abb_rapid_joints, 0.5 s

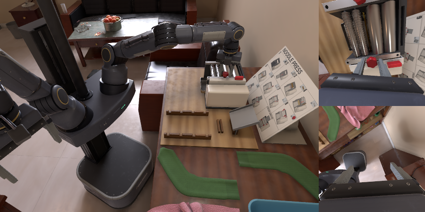R joints 49 1 36 80 -20 94 -16, 363 -406 394, 0 0 -100, 0 -100 0, 110. L joints -8 65 -82 53 52 84 54, 583 432 170, 1 -1 -100, 98 18 0, 38. Torso joints 508. Base. Camera 766 -461 786, -41 59 -69, 85 52 -6
T_ROB_R: MoveAbsJ [49.3,0.5,35.6,80.3,-19.8,94.0,-16.1], vmax, fine, tool0;
T_ROB_R: g_MoveTo 110.0;
T_ROB_L: MoveAbsJ [-7.7,65.1,-81.7,53.4,52.1,84.2,54.4], vmax, fine, tool0;
T_ROB_L: g_MoveTo 38.2;
Set_torso [508.1];
Set_base [0.0,0.0,0.0];

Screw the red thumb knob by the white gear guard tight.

T_ROB_R: MoveAbsJ [49.3,0.5,35.6,80.2,-19.8,94.1,-16.1], vmax, fine, tool0;
T_ROB_L: MoveAbsJ [-8.1,68.3,-88.5,53.4,58.6,86.8,103.1], vmax, fine, tool0;
T_ROB_L: g_MoveTo 16.2;
